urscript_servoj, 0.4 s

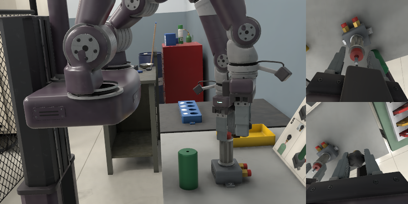R joints 2 18 27 108 0 26 -162, 406 -200 234, 1 0 -100, -34 -94 -1, 37. L joints -28 48 7 105 0 21 -7, 406 2 148, -1 0 -100, -57 -82 0, 56. Torso joints 870. Base. Camera 217 -947 496, -3 97 -24, 100 1 -6
servoj([0.0305, 0.3152, 0.4678, 1.8816, 0.0047, 0.4622, -2.8263]) # right
rq_move(156) # right
servoj([-0.4959, 0.8314, 0.1245, 1.8308, 0.0006, 0.3641, -0.1153]) # left
rq_move(104) # left
set_torso([0.870])
set_base([0.000, 0.000, 0.0000])

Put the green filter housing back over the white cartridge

servoj([0.0304, 0.3126, 0.4682, 1.8842, 0.0048, 0.4611, -2.8263]) # right
rq_move(183) # right
servoj([-0.5060, 0.7764, 0.1180, 1.8651, -0.0167, 0.3855, -0.0892]) # left
rq_move(34) # left
set_base([0.000, 0.000, 0.0001])
